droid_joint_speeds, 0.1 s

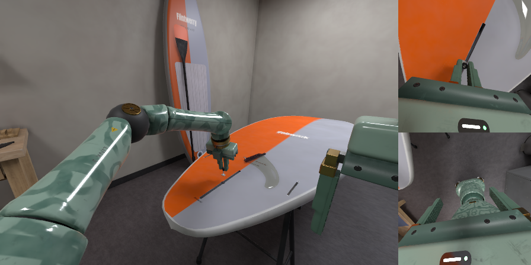R joints 146 10 -86 91 -93 122 -137, 412 11 1095, 0 0 -100, 0 -100 0, 110. L joints -42 138 44 68 133 -75 49, 691 409 916, 29 7 -95, 21 -98 0, 13. Torso joints 170. Camera 212 67 1246, 67 68 -30, 71 -70 0

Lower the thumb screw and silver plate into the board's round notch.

[0.00, 0.00, -0.01, -0.01, 0.00, 0.00, -0.01, 0.00, 0.11, 0.00, -0.12, 0.21, -0.05, 0.04, 0.34, 1.00, 0.000]
